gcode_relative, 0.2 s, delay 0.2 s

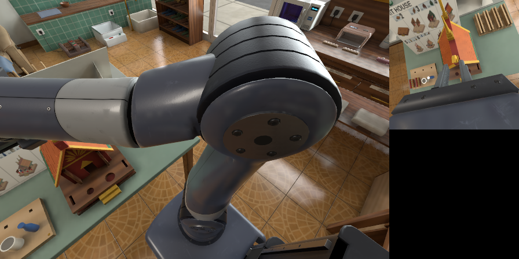R 424 193 353, 57 -1 -82, -2 -100 -1, 26. Base. Camera -7 101 684, 43 -43 -79, -70 -71 0

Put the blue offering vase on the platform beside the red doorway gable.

G91 G1 X-13.4 Y26.6 Z-33.2 A-0.1 B0.1 C1.6 S30.2
